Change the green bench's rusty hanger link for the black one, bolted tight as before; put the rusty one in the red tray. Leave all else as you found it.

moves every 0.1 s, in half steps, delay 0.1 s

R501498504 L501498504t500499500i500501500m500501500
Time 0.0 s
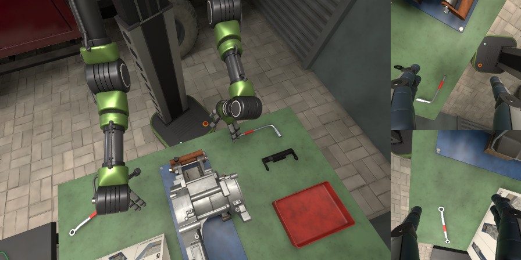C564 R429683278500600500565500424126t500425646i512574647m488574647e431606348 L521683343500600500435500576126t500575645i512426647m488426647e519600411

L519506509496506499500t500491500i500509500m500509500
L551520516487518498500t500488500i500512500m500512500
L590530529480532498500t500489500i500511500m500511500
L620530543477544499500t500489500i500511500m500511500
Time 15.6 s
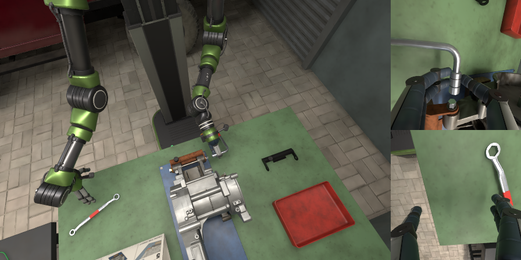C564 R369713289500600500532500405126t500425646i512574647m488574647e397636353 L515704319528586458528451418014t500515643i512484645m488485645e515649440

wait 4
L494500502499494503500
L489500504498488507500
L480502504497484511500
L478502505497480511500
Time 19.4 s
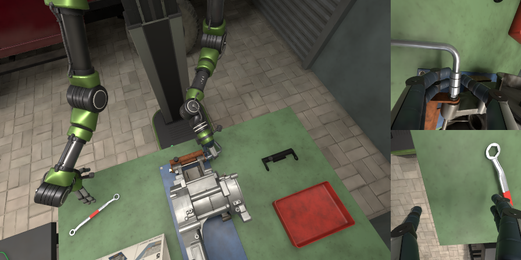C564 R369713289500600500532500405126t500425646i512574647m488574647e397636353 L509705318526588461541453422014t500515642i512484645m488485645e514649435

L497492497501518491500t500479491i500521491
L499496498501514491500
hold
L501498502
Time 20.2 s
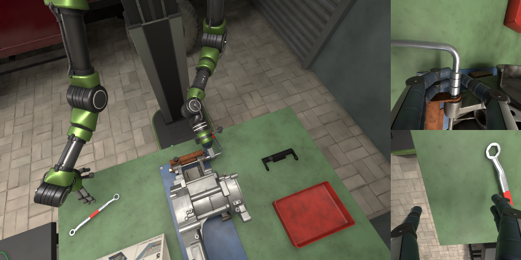C564 R369713289500600500532500405126t500425646i512574647m488574647e397636353 L508704317527587459528452417014t500515643i512484645m488484645e514649436

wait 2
L498498501
L496498499
L494498500
L492498500
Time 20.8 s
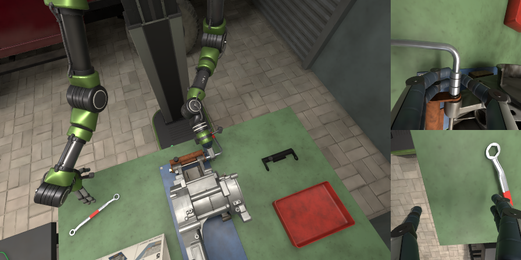C564 R369713289500600500532500405126t500425646i512574647m488574647e397636353 L508704317527587459528452417014t500515643i512484645m488484645e514649436

L494498500
hold
hold
hold
hold
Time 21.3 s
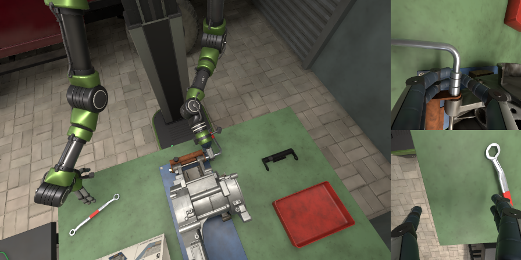C564 R369713289500600500532500405126t500425646i512574647m488574647e397636353 L507704317527587459528452417014t500515643i512484645m488484645e514649435

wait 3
Lt500488495i500512496m500510497
Lt500499500i500501500m500501500
Lt500501500i500499500m500499500
L503500501t500502500i500498500m500498500
L502492506t500500499i500500499m500500499
L496474516t500501500i500499500m500499500
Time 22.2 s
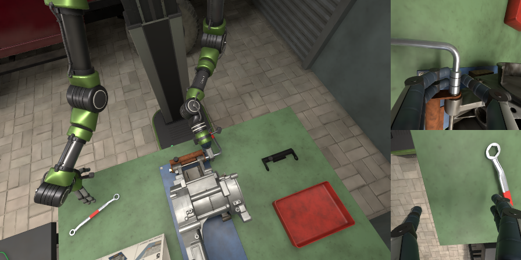C564 R369713289500600500532500405126t500425646i512574647m488574647e397636353 L507704317527587459528452417018t500517644i512481646m488482645e514649435

L491454524t500507501i500494500m500493500
L484442530t500509502i500492501m500491501
L485442532t500508502m500493501
L485448528t500505501i500497501
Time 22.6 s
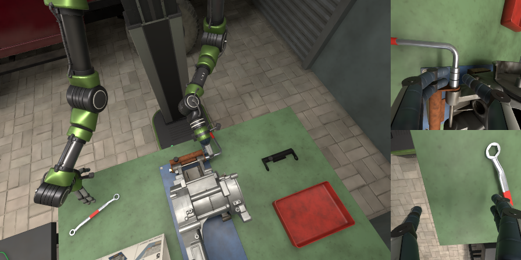C564 R369713289500600500532500405126t500425646i512574647m488574647e397636353 L506699319527587459528452417029t500522644i512477646m488477646e515649438

L489462520i500499500
L495478512t500502500
hold
hold
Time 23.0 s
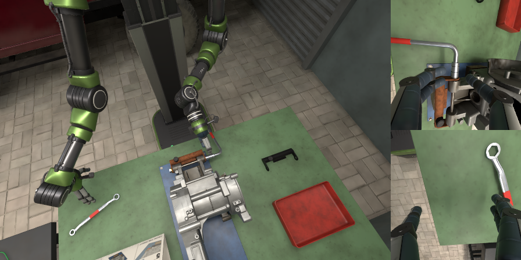C564 R369713289500600500532500405126t500425646i512574647m488574647e397636353 L504692323527587459528452417037t500527645i512473647m488473646e516649441

hold
R510500493488514502500t500503500i500497500m500497500 L499474498494500502500
R521500481476530505500t500512500i500489500m500489500 L496450493489500504500
R534500468465548509500i500488500m500488500 L494426487483500507500
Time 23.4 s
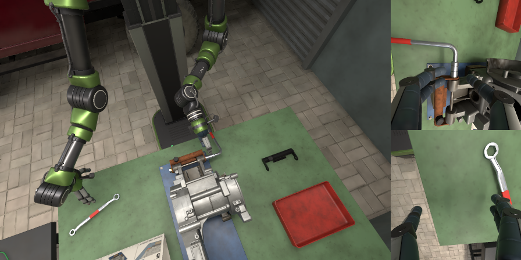C564 R370713288500600497529497404126t500427646i512571647m488571647e397636354 L503690323526587458528451417038t500528645i512473646m488473646e516649441

R543494464461560508500t500511499i500489499m500489499 L494420487481500508500
R549490462460568506500t500511499i500490499m500490499 L496426487481500508500
R552484465462574505500t500511500i500489500m500489500 L497440490485500505500
R556480472469578501500t500512500i500488500m500488500 L498462494490500503500
